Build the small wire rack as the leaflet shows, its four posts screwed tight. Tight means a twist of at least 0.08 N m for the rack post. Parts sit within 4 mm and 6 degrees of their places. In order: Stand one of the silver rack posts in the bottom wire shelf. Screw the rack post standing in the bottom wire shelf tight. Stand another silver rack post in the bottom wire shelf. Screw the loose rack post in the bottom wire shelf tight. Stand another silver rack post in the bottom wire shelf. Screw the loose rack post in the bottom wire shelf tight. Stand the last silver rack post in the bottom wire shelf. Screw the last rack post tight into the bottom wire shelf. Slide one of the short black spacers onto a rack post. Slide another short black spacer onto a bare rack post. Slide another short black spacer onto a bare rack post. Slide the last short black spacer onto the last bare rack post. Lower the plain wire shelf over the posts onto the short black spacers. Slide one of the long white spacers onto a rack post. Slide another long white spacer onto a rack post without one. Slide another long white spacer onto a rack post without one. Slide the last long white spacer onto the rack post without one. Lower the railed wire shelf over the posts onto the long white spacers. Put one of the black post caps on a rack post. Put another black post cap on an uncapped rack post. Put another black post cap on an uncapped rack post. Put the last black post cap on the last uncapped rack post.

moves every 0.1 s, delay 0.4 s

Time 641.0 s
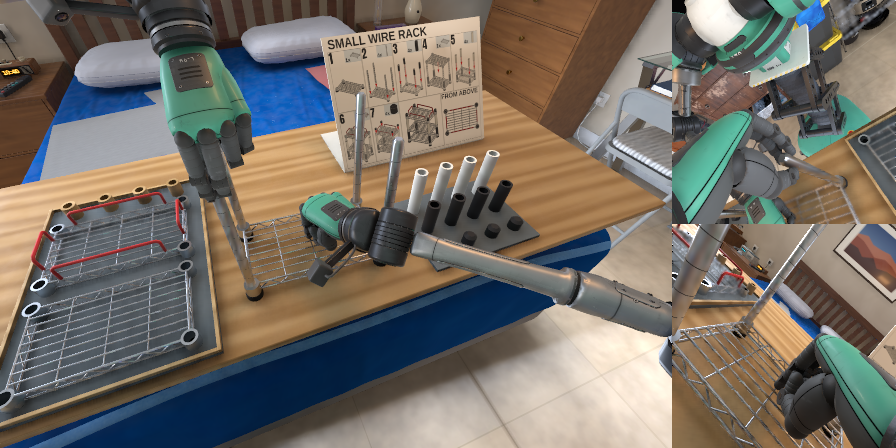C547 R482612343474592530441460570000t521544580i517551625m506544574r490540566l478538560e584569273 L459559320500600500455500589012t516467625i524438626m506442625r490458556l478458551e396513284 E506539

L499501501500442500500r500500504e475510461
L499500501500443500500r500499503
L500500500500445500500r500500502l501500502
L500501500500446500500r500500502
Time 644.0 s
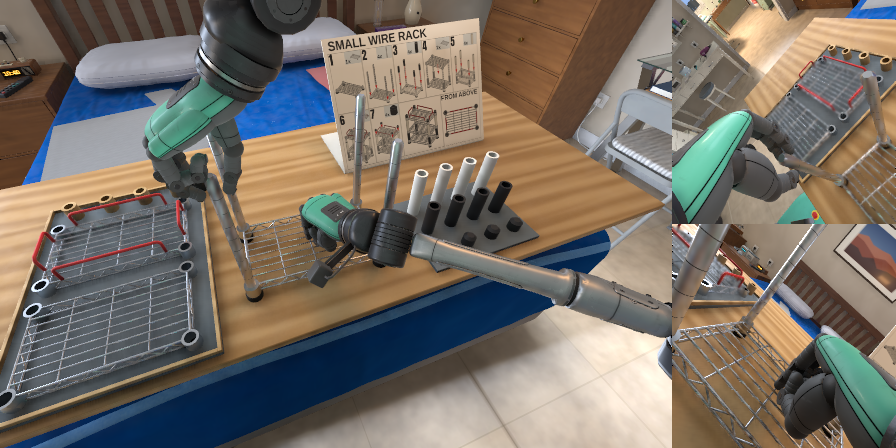C547 R482613343474592530441460570000t521544580i517551625m506544574r490540566l478538560e584570273 L459559319500600500600500510016t515469625i523437625m506438625r490459566l479461560e415489282 E506539

L500501502499516500500t500494498i500502499m500502499
L500501502499526500500t500489496i499504498m500503497r500500498l500500498e488498492
L499501502500540499500r500500497
L499501502500551499500t500490497i499505498l501500497e466503480
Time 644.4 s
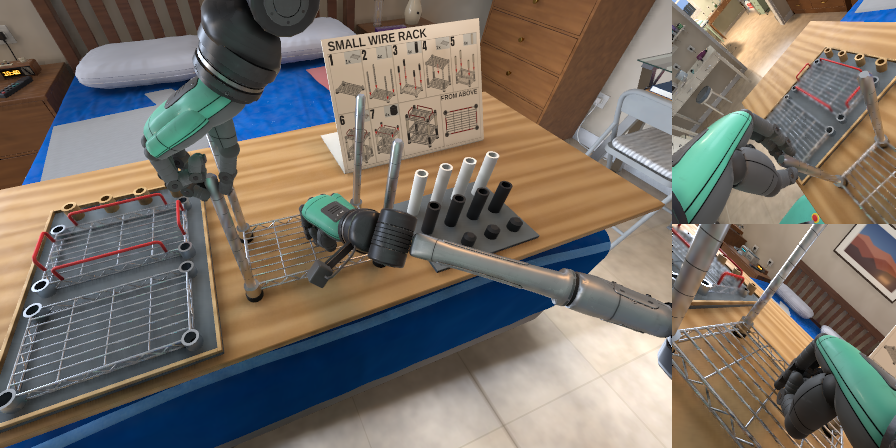C547 R482613343474592530441460570000t521544580i517551625m506544574r490540566l478538560e584570273 L459559320500600501600500505009t515466625i524440626m506443626r490459566l479461560e414489282 E506539

L499501502500557499500m499504498r500500497
L499501502500559500500t500489497i499506498m499505498r500500497l501499497e448529477
L499501502500559500500t500488496e442546476
L499501503500558500500i499507498m500505498r500500497l500500498
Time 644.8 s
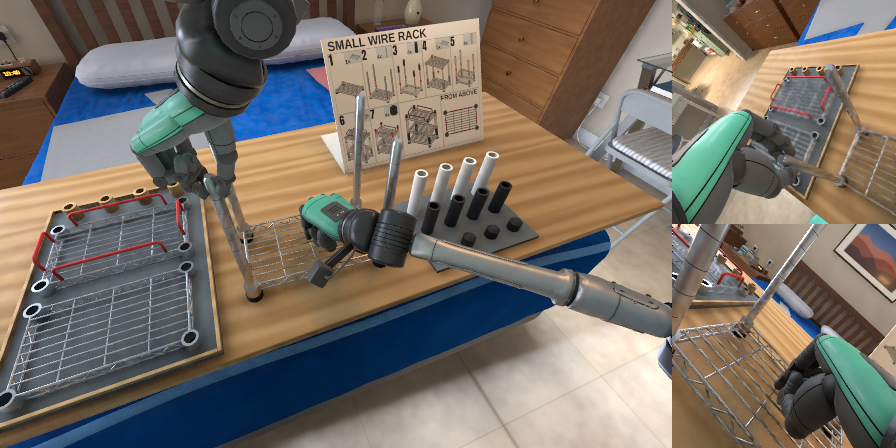C547 R481613343474592530441460570000t521544580i517551625m506544574r490540566l478538560e584570273 L458559320501600500593500463008t516464624i523440625m507443625r490459563l479461558e409489279 E506539

L499500503500558499500l500500498
L499501503500558499500t501488496r500499497l500500498
L499501503500557500500l500499498
L500501504500555500500
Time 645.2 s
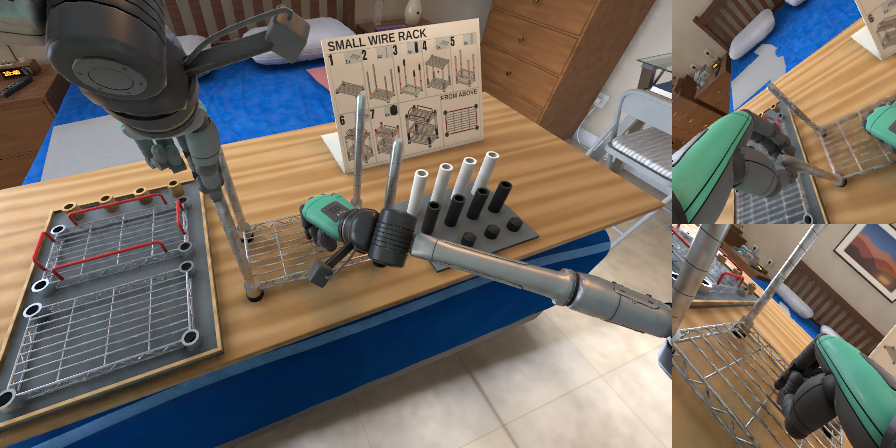C547 R482613344474592530441460570000t521544580i517551625m506544574r490540566l478538560e584570273 L458559320500600500536500407007t515464624i523440625m506443625r490459560l479460555e389500270 E506539

L500501504500554500500r499499499l500499499
Ri501498499 L500501504500554499500
L501501504500555499500e505497511
L501501503499556499500e511489521
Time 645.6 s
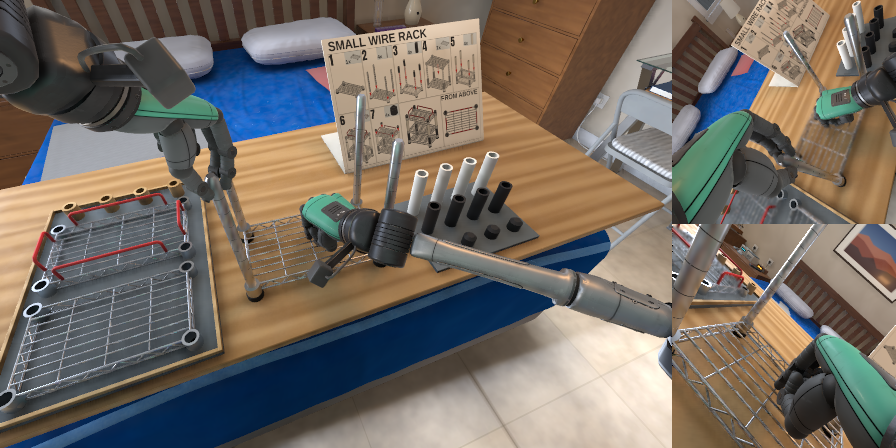C547 R482613344474592530441460570000t521544580i517551625m506544574r490540566l478538560e584570273 L458559320499600500458499409007t516464624i524440625m506443625r490459557l479460552e374518257 E506539

L501501503499557500500
Ri500498499 L501501503499558500500
L502501502499559500500
L502501502499560500500e534490543
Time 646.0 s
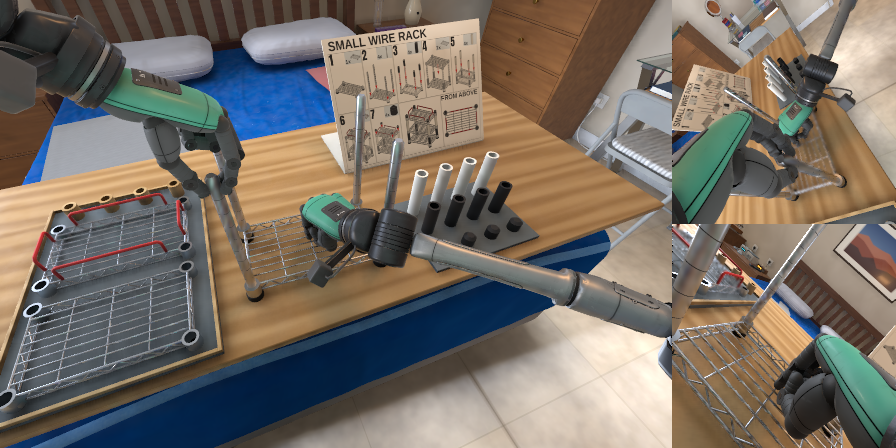C547 R482613344474592530441460570000t521544580i517551625m506544574r490540566l478538560e584570273 L458559321500600500407500463007t516465624i524440625m506444625r490458557l478459552e373522257 E506539

L502501502499560500500t499487496r500499499l500499499
L502501501499560500500e540491538
L502501501499554501500
L501500501499543501500e530490521
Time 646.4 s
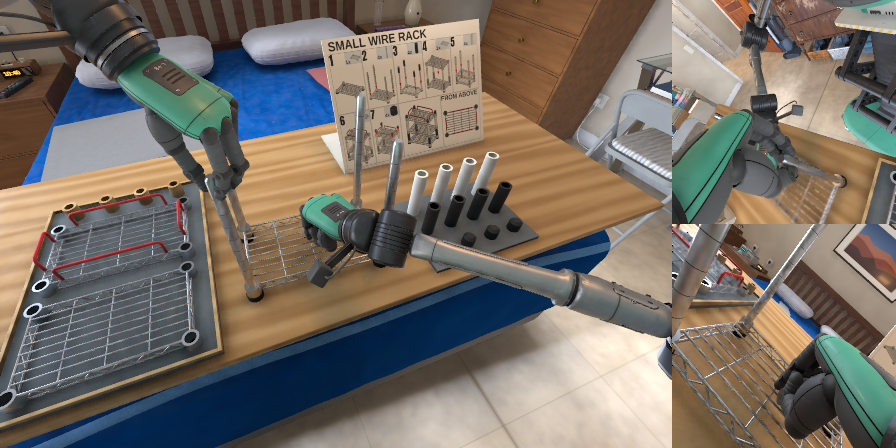C547 R482613344474592530441460570000t521544580i517551625m506544574r490540566l478538560e584570273 L458559321500600501408500540007t516464624i524440625m506444625r490458557l478459552e381518270 E506539

L501500501499527501500t499494498i499504499m500502499
Lt500501500i500501500m500501500
L500501501500495502500t500501500i500499500m500499500
L499501502500481501500t500501500i500499500m500498500
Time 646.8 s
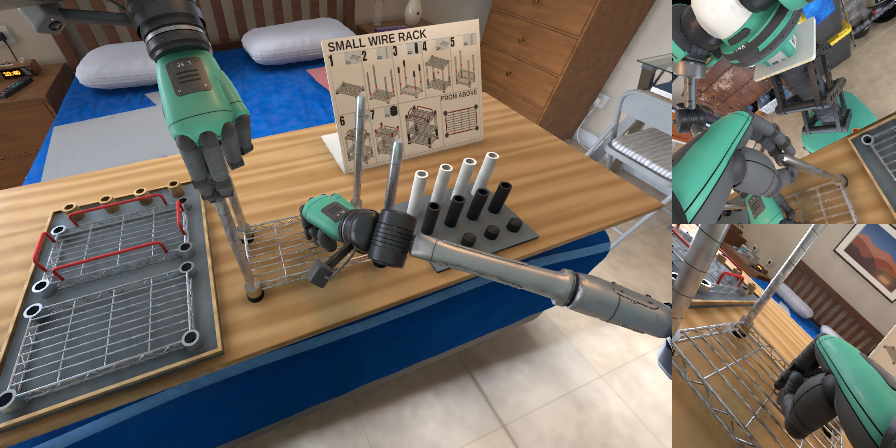C547 R482613344474592530441460570000t521544580i517551625m506544574r490540566l478538560e584570273 L459559321501600501462500593007t516464624i524440625m506444625r490457556l478458551e395515284 E506539

L499501502500467501500t500502500i500498500m500497500e480500484
L498501502500454500500t500503500i500497500m500497500
L498501502500445500500t499505500i500495500m500494500r500501504l500502503
L498500502500442500500i500497500l500501503e463507462
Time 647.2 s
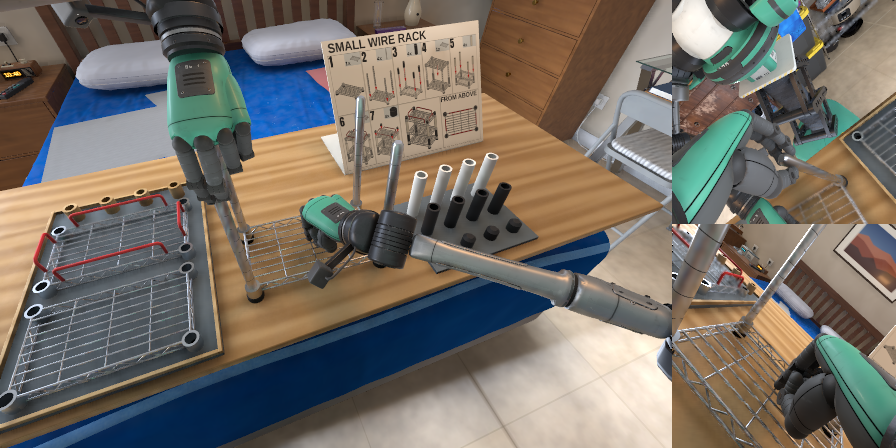C547 R482613344474592530441460570000t521544580i517551625m506544574r490540566l478538560e584570273 L459560321500600501471499596010t517466624i524438626m506443625r490457556l478458551e400514287 E506539

L498500501500442500500i499500500m500496500r500502507l501502506
L499500501500441500500i500501500l501501503e470509459
L499501501500442500500r500500503l500500503
L499501501500443500500r500500502l500500502
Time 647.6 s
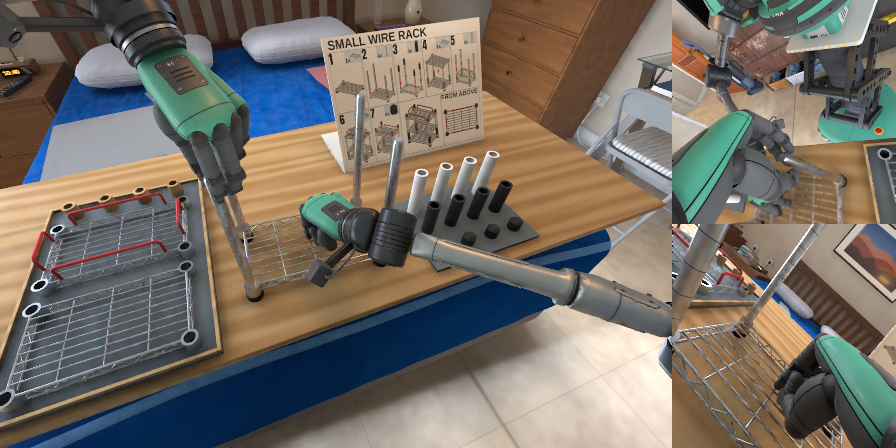C547 R482612343474592530441460570000t521544580i517550625m506544574r490540566l478538560e584569273 L459559321500600501419499558019t516470624i524434626m506438625r490458558l478459552e389514278 E506539

L499500500500445500500r500500502e486507472
L500500500500446500500
Ri500499499 L500500501501446500500r500500502l501500501
L500501501500446500500
